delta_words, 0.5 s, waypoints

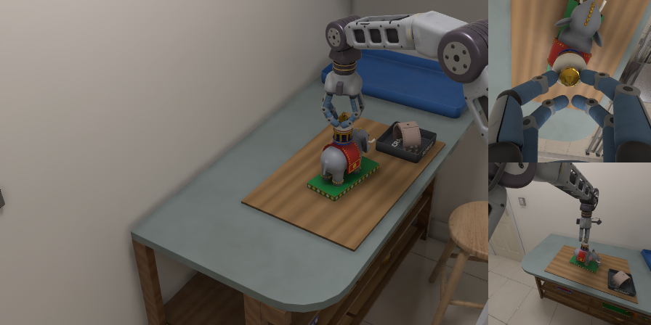R 218 906 1466, 0 100 0, 93 0 -36, 27, tips 18 -22 146, 18 21 146, -18 10 143, -18 -9 143. Base. Camera 1131, -3 58 82, 100 5 0

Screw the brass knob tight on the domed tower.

R right 18 away 3 ccw 58 open 2t500499500i500502500m500513504r500488503 B500500500
